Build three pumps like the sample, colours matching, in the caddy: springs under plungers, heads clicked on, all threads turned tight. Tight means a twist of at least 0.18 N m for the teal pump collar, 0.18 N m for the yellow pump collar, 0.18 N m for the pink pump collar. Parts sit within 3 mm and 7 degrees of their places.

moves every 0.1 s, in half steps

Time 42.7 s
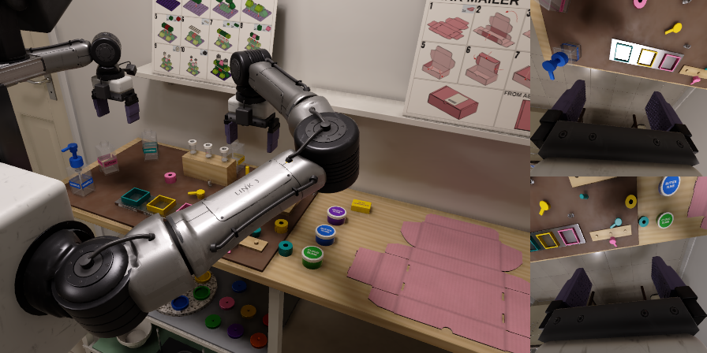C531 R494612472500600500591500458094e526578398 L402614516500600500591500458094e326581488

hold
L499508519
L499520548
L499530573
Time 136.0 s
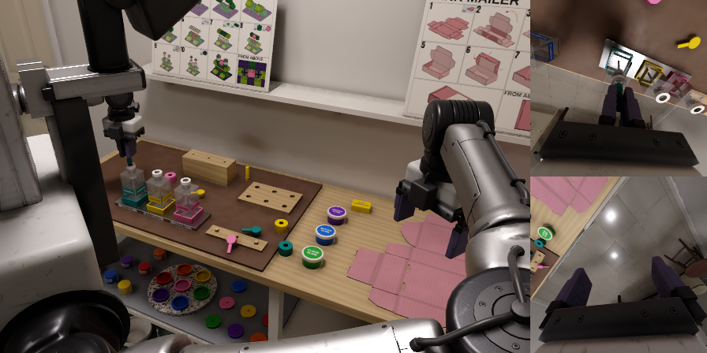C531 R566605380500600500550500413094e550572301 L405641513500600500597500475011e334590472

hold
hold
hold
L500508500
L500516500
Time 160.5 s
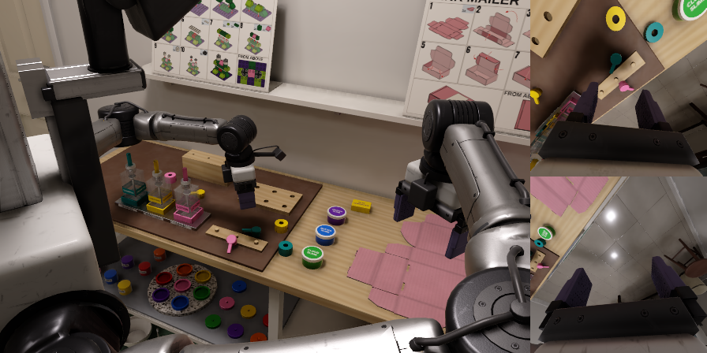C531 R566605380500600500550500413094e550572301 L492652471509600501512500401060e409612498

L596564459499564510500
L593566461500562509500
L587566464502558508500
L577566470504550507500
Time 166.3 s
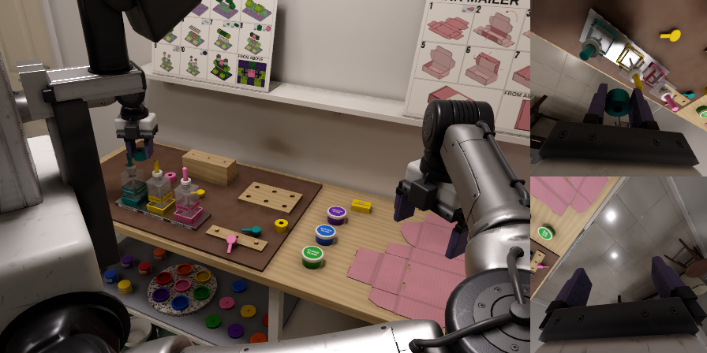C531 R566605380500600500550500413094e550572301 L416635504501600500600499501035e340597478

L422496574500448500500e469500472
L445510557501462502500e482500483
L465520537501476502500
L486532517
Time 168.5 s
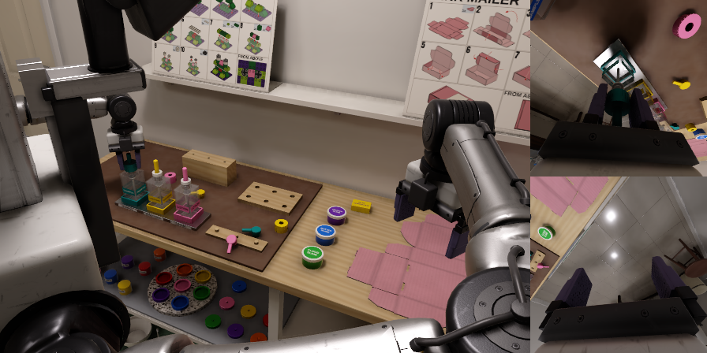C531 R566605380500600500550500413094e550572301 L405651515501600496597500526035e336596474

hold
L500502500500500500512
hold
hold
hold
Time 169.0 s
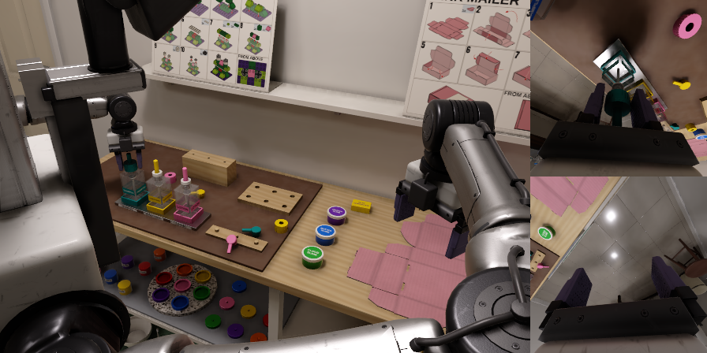C531 R566605380500600500550500413094e550572301 L405652515501600495597500526042e336596474

hold
hold
L500500500500496500500
L502500499502470499500e497504499
L501498497503440501500
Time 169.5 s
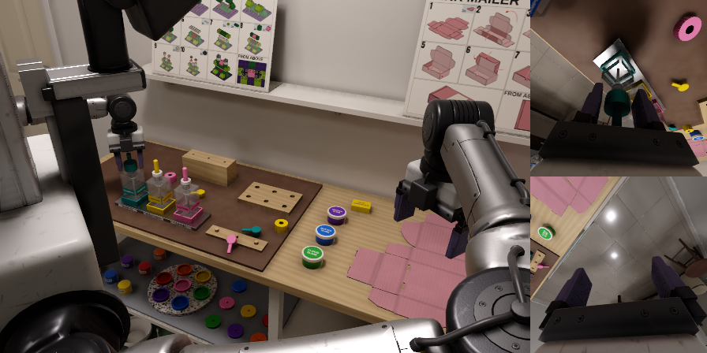C531 R566605380500600500550500413094e550572301 L405652515501600496596500529047e335597474

L500498496503412501500e494504497
L502498495502392504500
L502500495502380504500e497502499
L502500495502382504500
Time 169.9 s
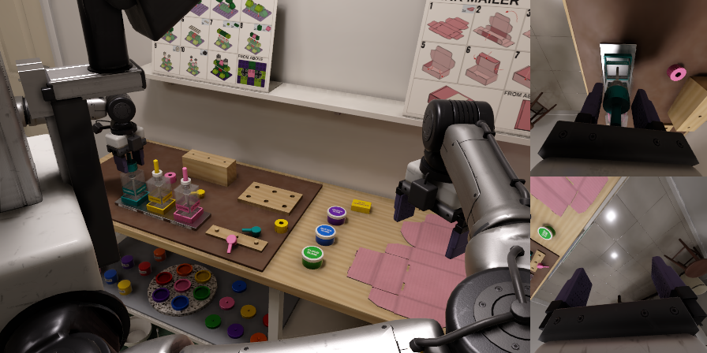C531 R566605380500600500550500413094e550572301 L405651514501600499548500588047e335597473

L500498496501398502500
L501498497501420502495e498500501
L500500500500454500500
L502500499
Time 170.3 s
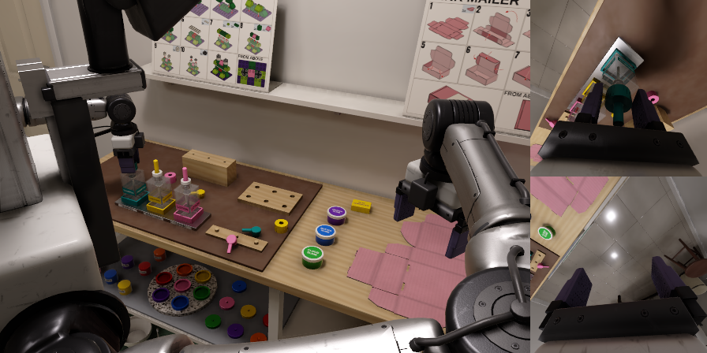C531 R566605380500600500550500413094e550572301 L405651513500600500493500600047e335597473

hold
hold
L500500500500500500495
hold
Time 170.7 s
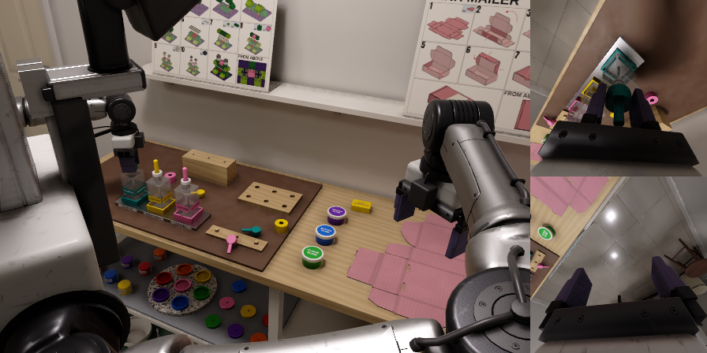C531 R566605380500600500550500413094e550572301 L405651513501600500492500600038e335597473

L500500500500500500495
hold
hold
L500500500500504500500
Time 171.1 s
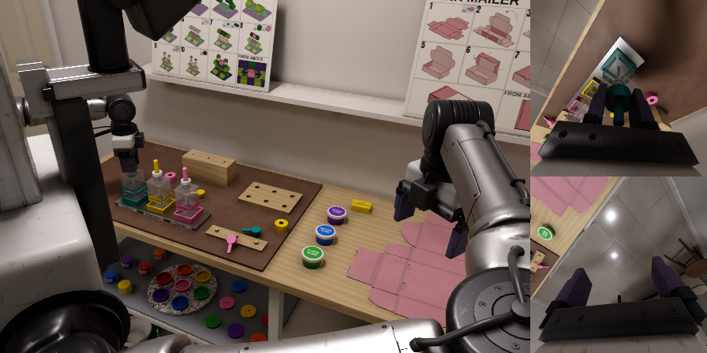C531 R566605380500600500550500413094e550572301 L405651513501600500491500600036e335597473

L500500500501528502495
L500502500501558502500
L498502501500586500500e498502501
L498502501500606500500
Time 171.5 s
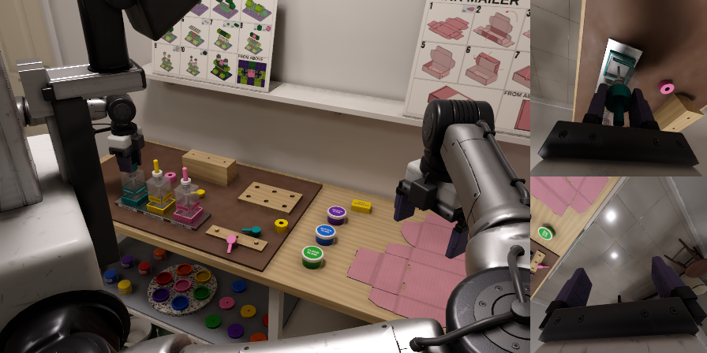C531 R566605380500600500550500413094e550572301 L405651513501600500537500593035e335597473

L500502500500614500500
L500502500501618502500e499502503
L500502500501618502500
L500502500500618500500
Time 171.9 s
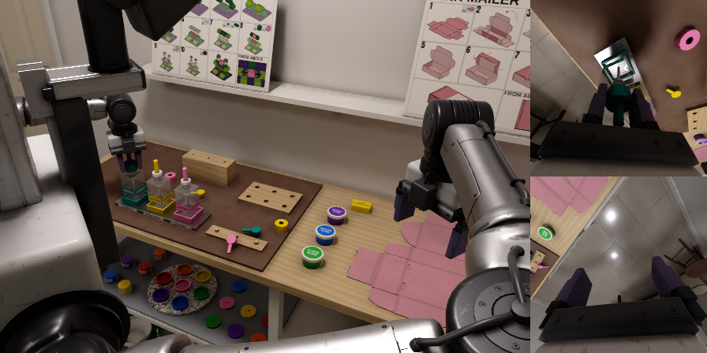C531 R566605380500600500550500413094e550572301 L405651513500600500594500534035e335597473

L500502500500618500500e498500501
L500502500500616500500
L500502500500616500500
L500502500500618500500e498502501
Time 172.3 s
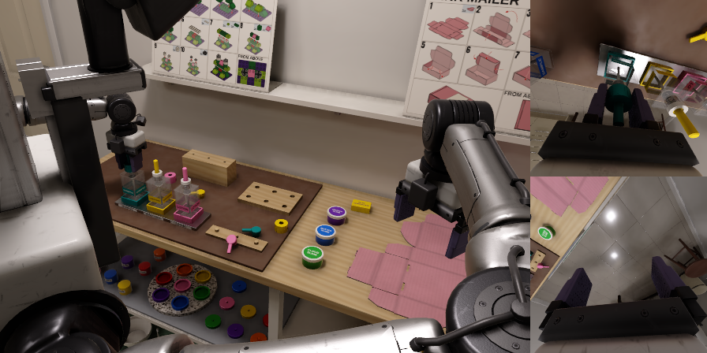C531 R566605380500600500550500413094e550572301 L405651513500600500588500453035e335596473

L500502500500618500500
L500502500500618500500
L501502502500618500500e501498502
L500502500500618500500
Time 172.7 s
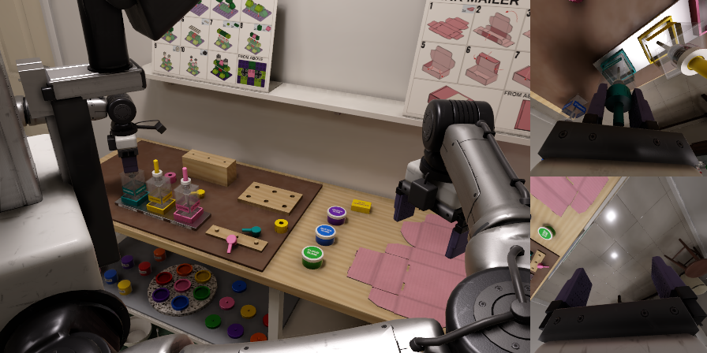C531 R566605380500600500550500413094e550572301 L405652513500600500523500403035e335596473

L502502499500616500500e501502502
L502502499500618500500
L502502499500618500500
L500502500499618498500e497502499
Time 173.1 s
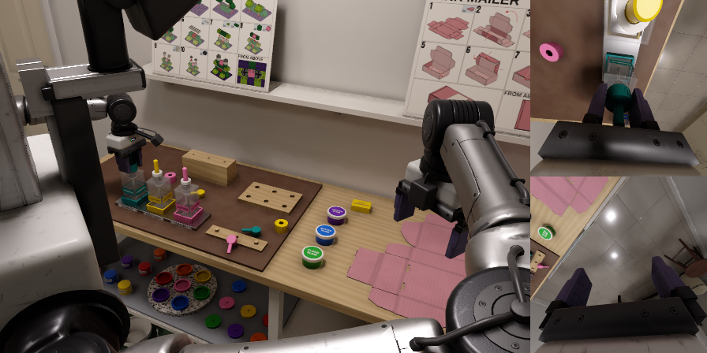C531 R566605380500600500550500413094e550572301 L405652513499600500443500418035e335595473

L500502500499618498500
L502502499500618500500
L502502499500616500500e498504501
L500502500500616500500
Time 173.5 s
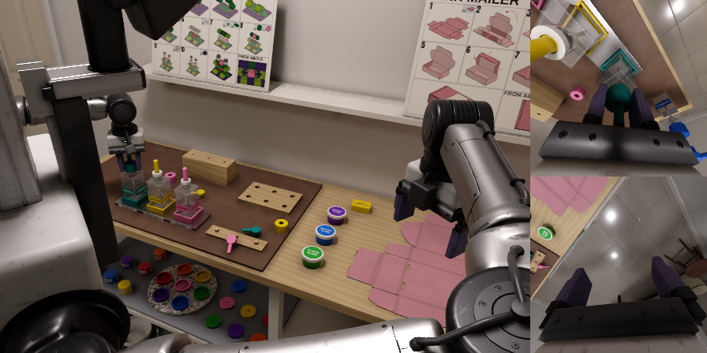C531 R566605380500600500550500413094e550572301 L405652513500600500401500487035e335596473

L500502500500618500500
L500502500500616500500
L500502500500600500500e497502499
L500502500500576500512
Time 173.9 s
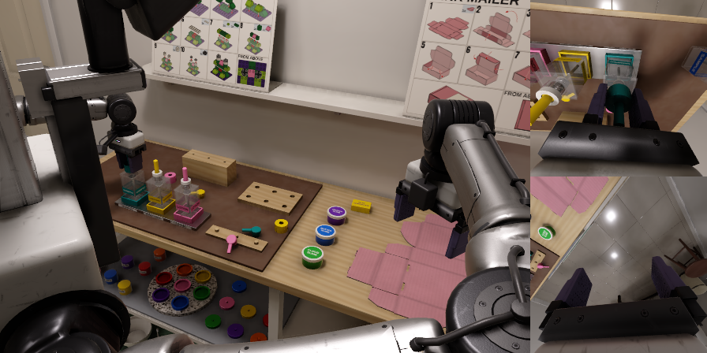C531 R566605380500600500550500413094e550572301 L405652513500600500419500559035e335596473

L500502500500544500500
hold
hold
hold
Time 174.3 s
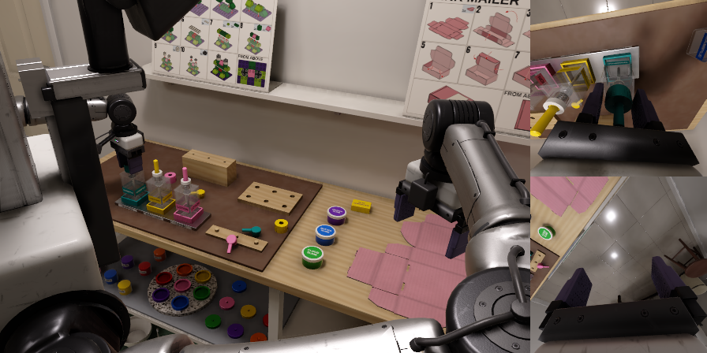C531 R566605380500600500550500413094e550572301 L405652513500600500428500569047e335596473

hold
L500498500500496500500
L500498500500472500500
L500500500500444500500
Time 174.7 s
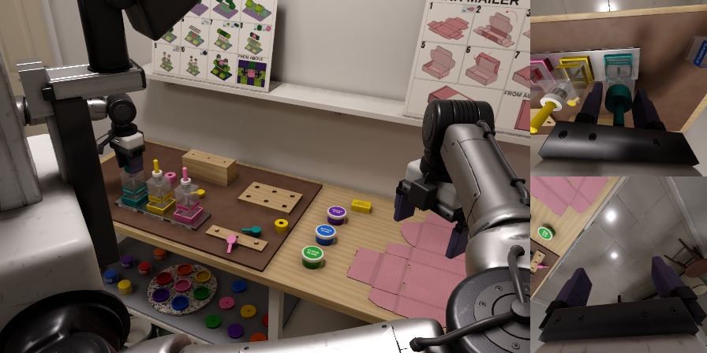C531 R566605380500600500550500413094e550572301 L405652513500600500419500559047e335596473

L500500500500414500500e497504499
L500500500500396500500
L500500500500386500500
L500500500500384500500e501502502
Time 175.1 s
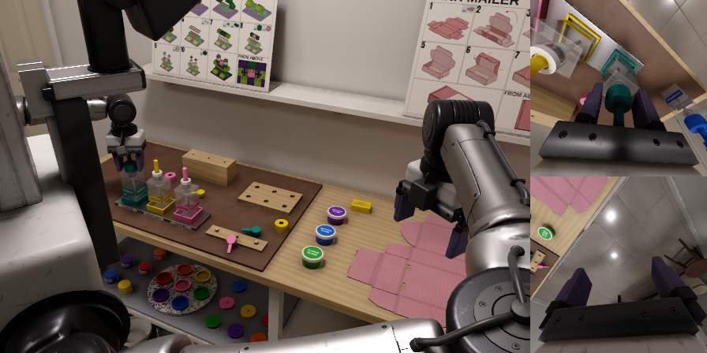C531 R566605380500600500550500413094e550572301 L405652513500600500401500489047e335596473

L500500500500384500500
L502500499500384500500
L499500498500384500500e497502499
L500500500500384500500
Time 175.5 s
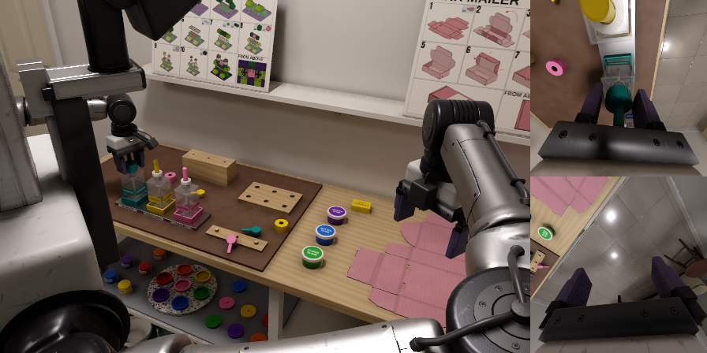C531 R566605380500600500550500413094e550572301 L405652513500600500442500419047e335596473

L500500500500384500500
L500502500500384500500e498504501
L500500500500384500500
L500500500500384500500
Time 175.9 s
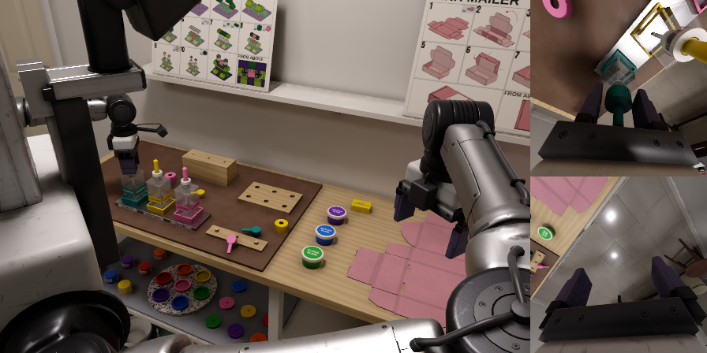C531 R566605380500600500550500413094e550572301 L405652513500600500511500401047e335597473

L500500500500386500500
L500500500500384500500e498504501
L500500500500384500500
L500500500500386500500
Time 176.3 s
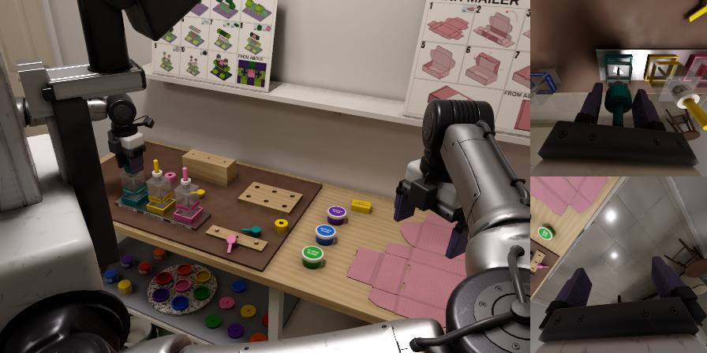C531 R566605380500600500550500413094e550572301 L405652513500600500586500449047e335596473

L500500500500404500500
L500500500500424500495e498504501
L500500500499456498500
hold
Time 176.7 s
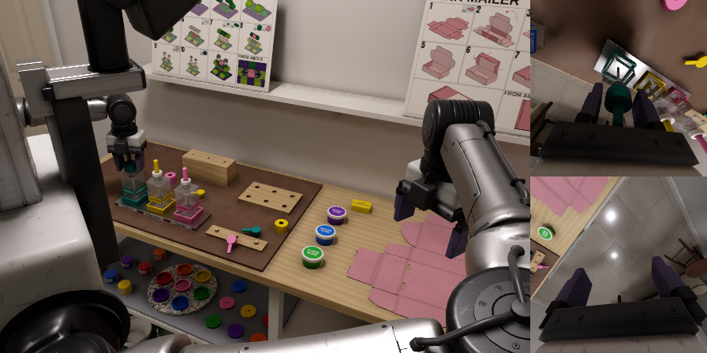C531 R566605380500600500550500413094e550572301 L405652513500600500600500492047e335597473

L500500500500498500500
L500500500500500500495
hold
L500500500500500500495
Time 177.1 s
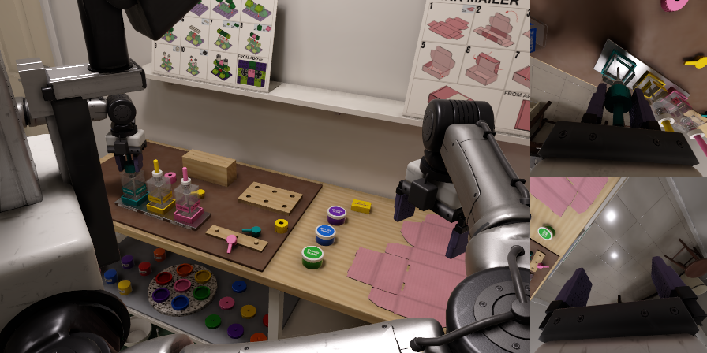C531 R566605380500600500550500413094e550572301 L405652513500600500600500493037e335597473

hold
hold
L500500500500502500495
hold
hold
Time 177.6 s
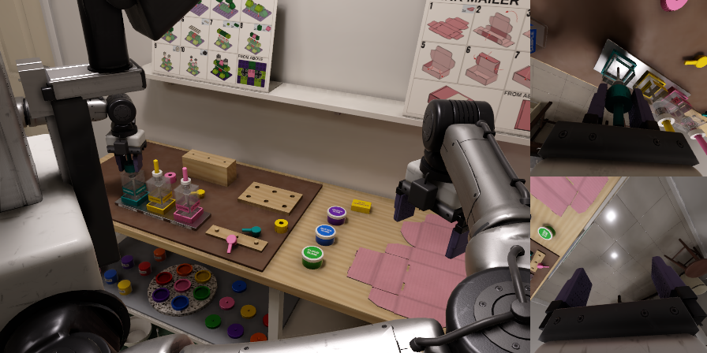C531 R566605380500600500550500413094e550572301 L405652513500600500600500492035e335597473

L500500500500526500500
L500500500500558500500
L500500500500588500500
L500500500500604500500e498504501
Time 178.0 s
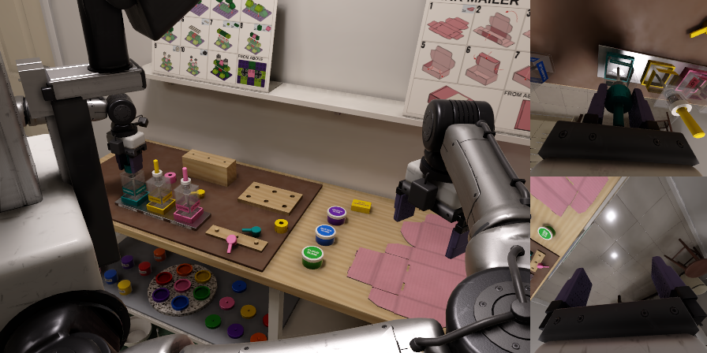C531 R566605380500600500550500413094e550572301 L405652513500600499586500449035e335596473

L500500500500612500500
L500500500502616499500
L501500502502618499500e501500502
L501500502500616500500
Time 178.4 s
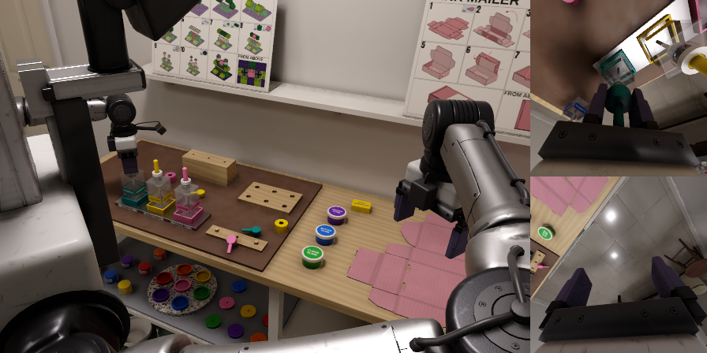C531 R566605380500600500550500413094e550572301 L405652513500600500520500402035e335596473

L501500502500616500500
L500500500502616499500e497502499
L500500500502616499500
L500500500502616499500
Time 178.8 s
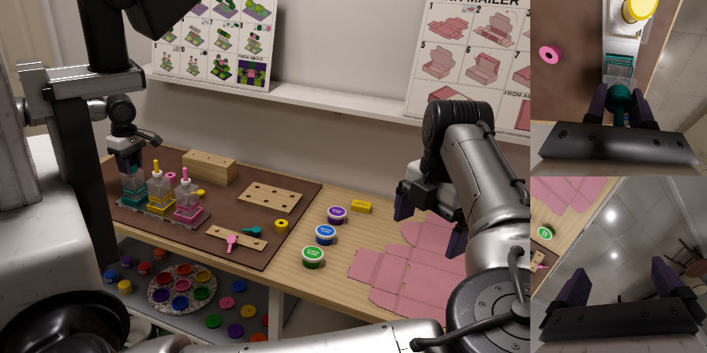C531 R566605380500600500550500413094e550572301 L405652513500600500450500413035e335596473

L500500500500616500500e501500502
L500500500500616500500
L500500500500616500500
L500500500502616499500e500500500
